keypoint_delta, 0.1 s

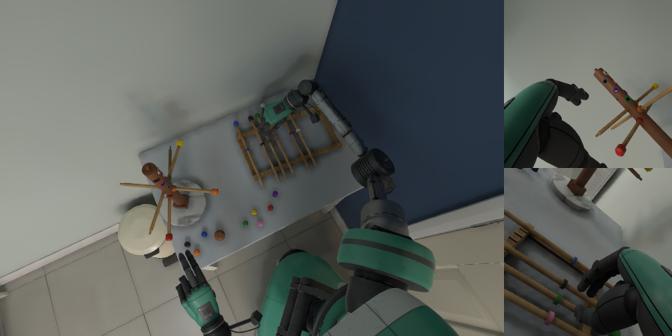R 57 1006 513, -16 98 -7, -91 -17 -38, 16, tips 15 31 125, 23 62 126, 7 62 125, -10 40 66, -21 39 59. L -169 828 17, -52 47 72, 12 87 -48, 96, tips 15 12 123, 23 -106 124, 6 -106 125, -10 -40 66, -22 -39 60. Base. Camera 1079, -1 94 34, 100 1 0

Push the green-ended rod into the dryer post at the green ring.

R496524499500501500500501500t500500500r500500500l500500500 L500500500t500500500i499500500m500500500r500500500l501500500 B500500500
